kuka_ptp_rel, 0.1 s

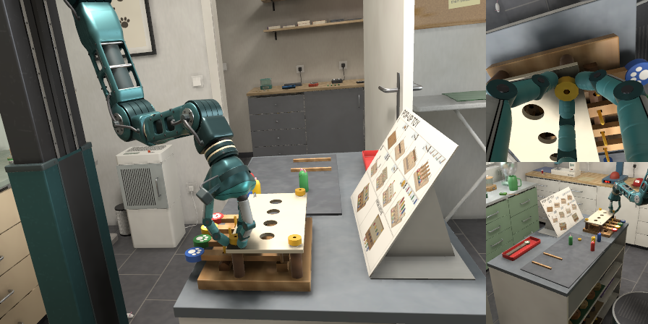R joints 36 15 88 -7 -63 -170, 442 -273 112, 0 0 -100, -71 70 0, 23, tips 0 -20 153, 17 10 153, -17 10 153. Torso joints 827. Base. Camera 612 -959 466, -19 94 -28, 98 17 -10

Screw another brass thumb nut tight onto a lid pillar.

PTP_REL {A1 -1.47, A2 0.71, A3 -1.06, A4 -6.79, A5 -2.11, A6 10.63}
GRIP(6.2)
SET_thumb({thumb_x 0.0, thumb_y 2.5, thumb_z -0.6})
SET_index({index_x -3.3, index_y -1.7, index_z -1.5})
SET_middle({middle_x 3.0, middle_y -1.8, middle_z -1.4})
